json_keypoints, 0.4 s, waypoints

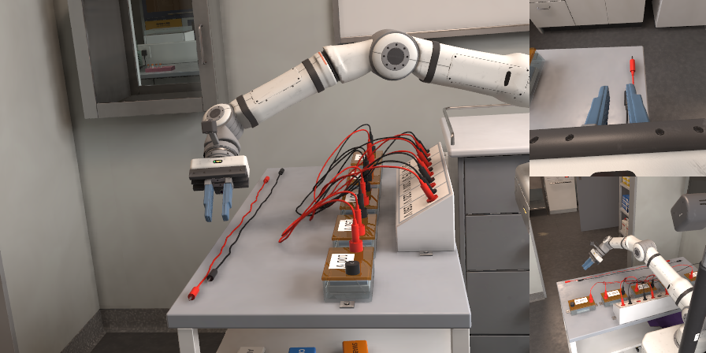R 752 355 115, -10 78 -61, 99 12 -1, 22. Camera 351 1624 516, 22 -94 -25, -97 -21 -9
{"arm": {"points": [763.4, 260.8, 188.4, 731.1, 352.4, 115.0, 772.3, 357.3, 114.7]}}

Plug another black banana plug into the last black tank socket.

{"arm": {"points": [766.3, 264.7, 127.7, 741.9, 361.7, 58.2, 783.4, 363.4, 58.4]}}
